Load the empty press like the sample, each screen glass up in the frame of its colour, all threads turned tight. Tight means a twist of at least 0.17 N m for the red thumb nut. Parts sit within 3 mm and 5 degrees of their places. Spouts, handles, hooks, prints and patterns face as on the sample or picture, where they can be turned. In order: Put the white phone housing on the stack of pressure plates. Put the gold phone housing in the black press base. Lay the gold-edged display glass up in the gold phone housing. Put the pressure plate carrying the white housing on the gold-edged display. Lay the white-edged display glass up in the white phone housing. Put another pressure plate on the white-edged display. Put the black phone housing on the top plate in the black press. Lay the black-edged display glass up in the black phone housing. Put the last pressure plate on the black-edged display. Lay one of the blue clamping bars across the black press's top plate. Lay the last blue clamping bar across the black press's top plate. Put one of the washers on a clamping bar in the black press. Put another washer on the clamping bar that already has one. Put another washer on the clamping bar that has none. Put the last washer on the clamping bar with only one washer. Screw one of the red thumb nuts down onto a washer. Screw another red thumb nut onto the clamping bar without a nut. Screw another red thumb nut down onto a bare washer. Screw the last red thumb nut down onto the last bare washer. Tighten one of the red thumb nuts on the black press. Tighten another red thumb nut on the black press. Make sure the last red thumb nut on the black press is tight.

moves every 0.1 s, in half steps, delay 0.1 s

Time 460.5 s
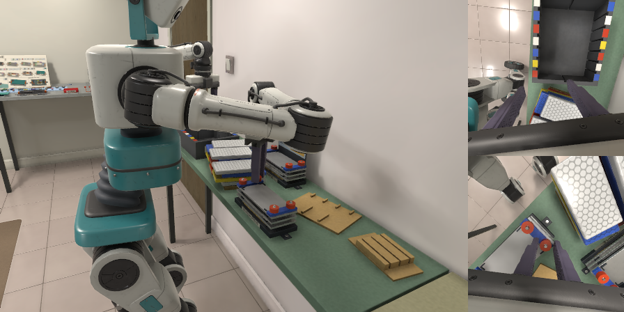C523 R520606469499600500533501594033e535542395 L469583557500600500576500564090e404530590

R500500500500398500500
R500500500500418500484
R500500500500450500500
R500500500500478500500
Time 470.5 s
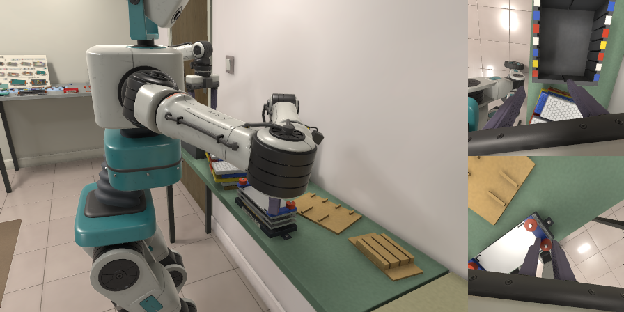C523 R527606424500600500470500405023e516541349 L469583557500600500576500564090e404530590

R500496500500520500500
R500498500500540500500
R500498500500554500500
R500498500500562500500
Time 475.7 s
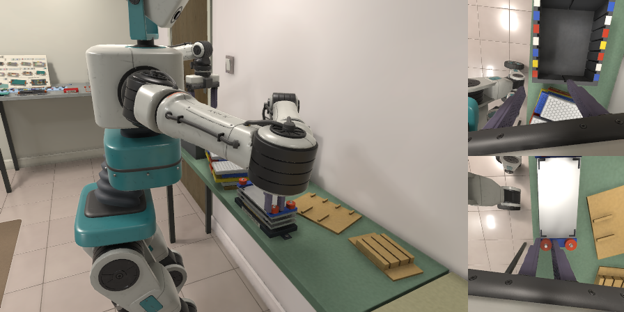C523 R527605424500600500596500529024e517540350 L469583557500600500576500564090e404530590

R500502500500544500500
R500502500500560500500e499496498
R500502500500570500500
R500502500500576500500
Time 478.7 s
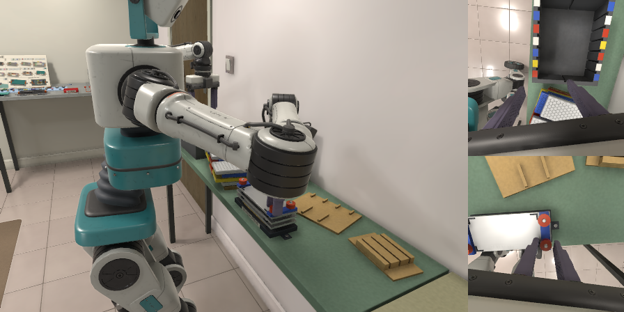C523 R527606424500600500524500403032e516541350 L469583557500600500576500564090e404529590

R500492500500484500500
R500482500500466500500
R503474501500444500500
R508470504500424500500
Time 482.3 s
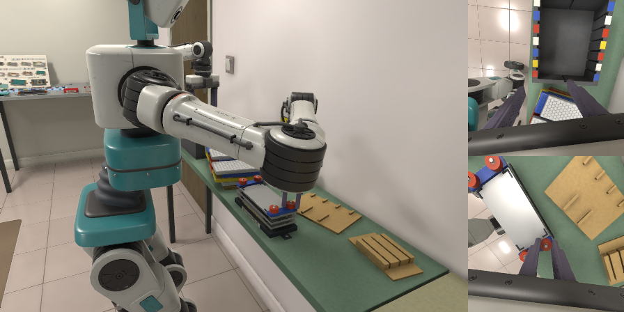C523 R539606430500600501596500472023e521542356 L469583557500600500576500564090e404530590

R500500500500572500500
R500500500500576500500
R500500500498578501500
R500500500500578500500e501500502
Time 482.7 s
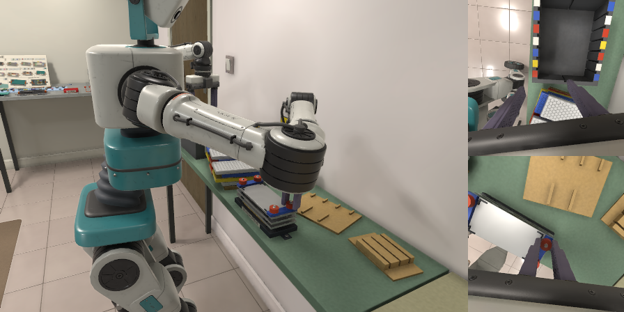C523 R539606430500600500570500428023e521542356 L469583557500600500576500564090e404530590

R500500500500576500500
R500500500500568500500
R500500500500556500500
R500500500500536500500
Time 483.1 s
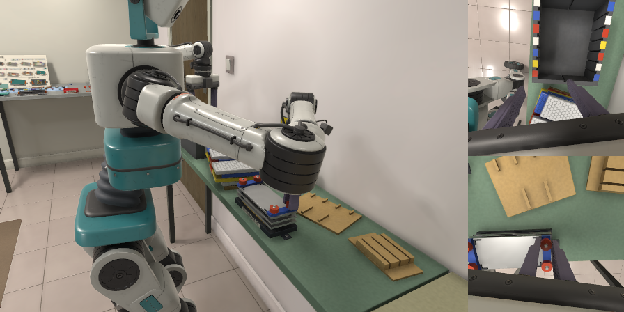C523 R539606430500600500521500402023e521543356 L469583557500600500576500564090e404530590

R500500500500520500500
hold
R500500500500502500500
hold
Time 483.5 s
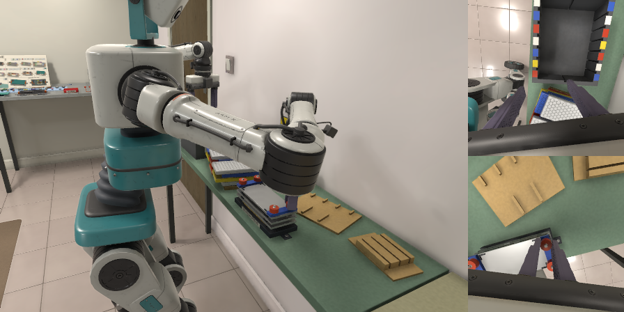C523 R539606430500600500503500400023e521543356 L469583557500600500576500564090e404530590

hold
R500500500500524500500
R500500500500548500500
R500500500500566500500e502494499
R500500500500576500500
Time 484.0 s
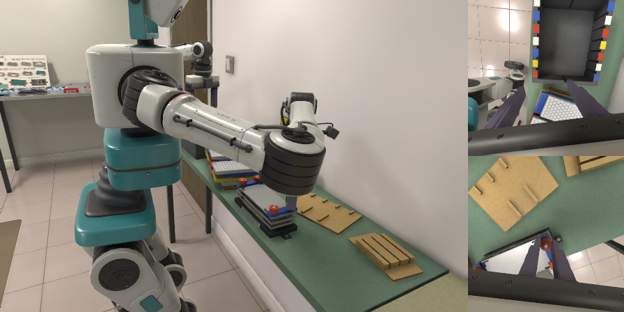C523 R539606430500600500485500401023e521544357 L469583557500600500576500564090e404530590

R500500500500572500500
R500500500500558500500
R500500500500540500500
R500500500500522500500
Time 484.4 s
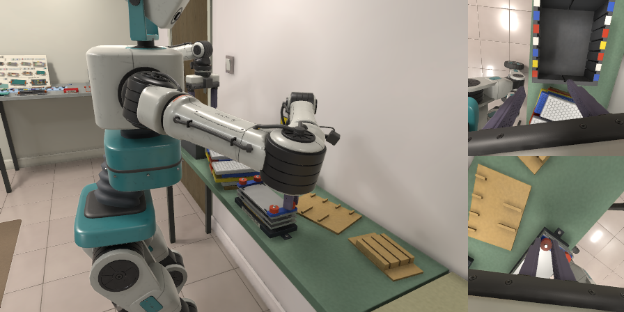C523 R539606430500600500439500421023e521543357 L469583557500600500576500565090e404530590

R500500500500510500500
hold
hold
R500500500500522500500
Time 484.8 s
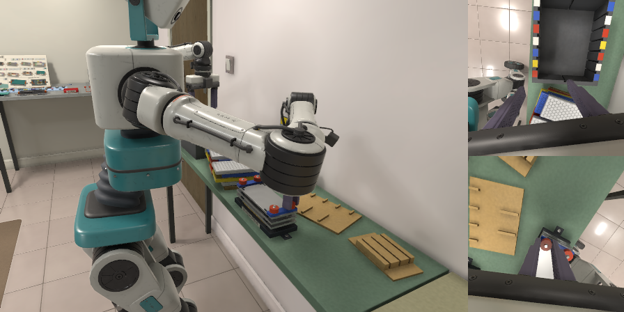C523 R539606430500600500431500428023e521543357 L469583557500600500576500564090e404530590

R500500500500546500500
R500500500500566500500
R500500500500576500500
R500500500500570500500
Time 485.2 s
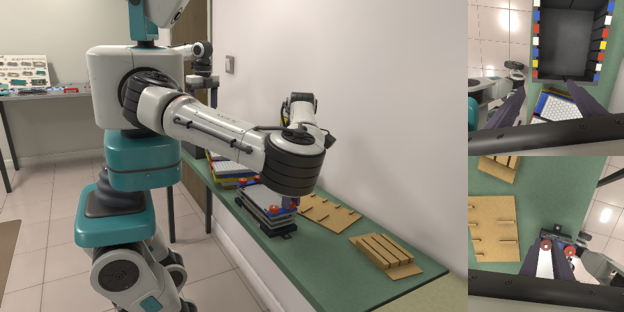C523 R539606430500600500412500452023e521544357 L469583557500600500576500564090e404530590

R500500500500558500500
R500500500500540500500
R500500500500522500500
hold
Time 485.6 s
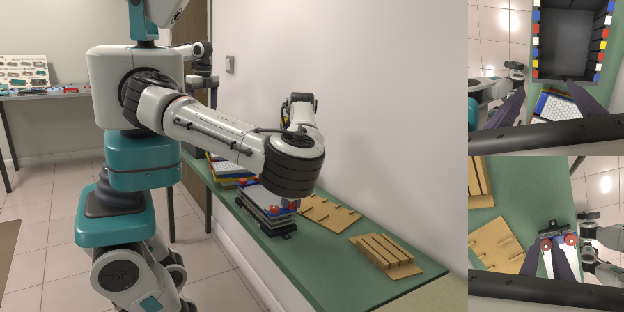C523 R539606430500600500400500493023e521545357 L469583557500600500576500564090e404530590

R500500500500502500500
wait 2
R500500500500500500510
R500500500500500500507
hold
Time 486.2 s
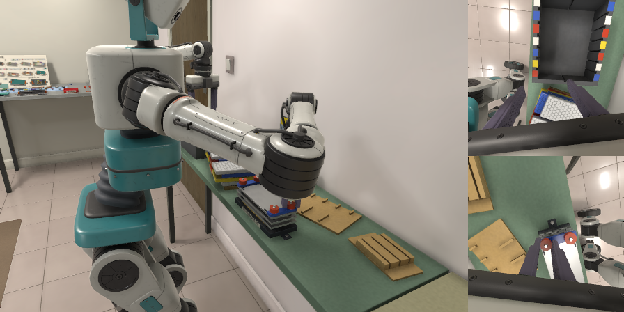C523 R539606430500600500400500497023e521545357 L469583557500600500576500564090e404530590

hold
hold
hold
R500500500500498500500
R500500500500492500500
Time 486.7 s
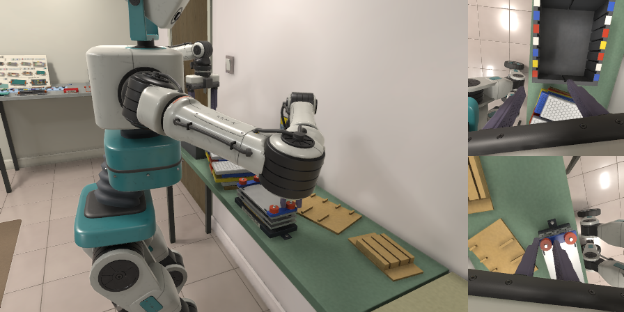C523 R539606430500600500400500497030e521545357 L469583557500600500576500564090e404530590

R500500500500474500500
R500500500500446500500
R500500500500420500500e499492498
R499500498500400500500
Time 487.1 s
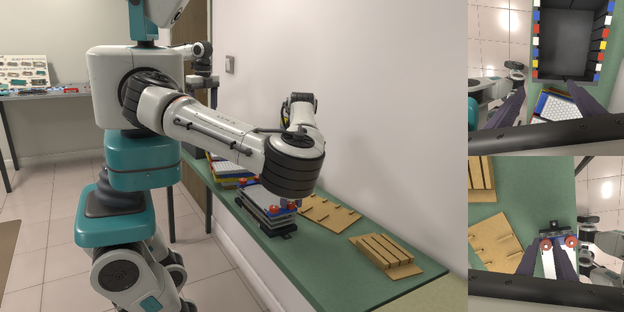C523 R539606430500600500403500476030e521545357 L469583557500600500576500564090e404530590

R499500498500388500500
R500500500500382500500
R501500502500382500500
R500500500500384500500
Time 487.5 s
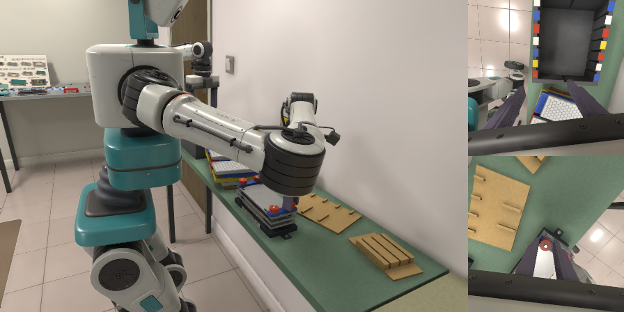C523 R539606430500600500451500413030e521544357 L469583557500600500576500564090e404530590

R500500500500384500500e501490497
R500500500500382500500
R500498500500382500500
R500500500501384502500
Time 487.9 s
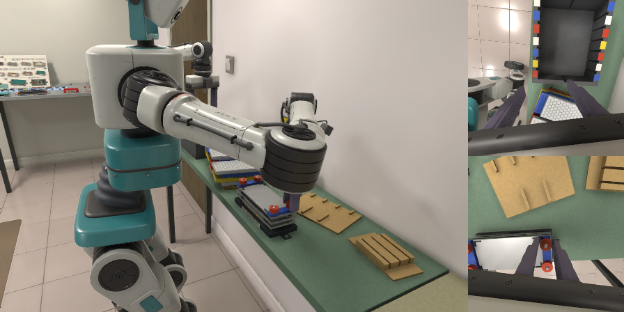C523 R539606430500600500535500406030e522542357 L469583557500600500576500564090e404530590

R500500500501384502500
R500500500500382500500
R500500500500392500500
R500500500500408500500e499492496
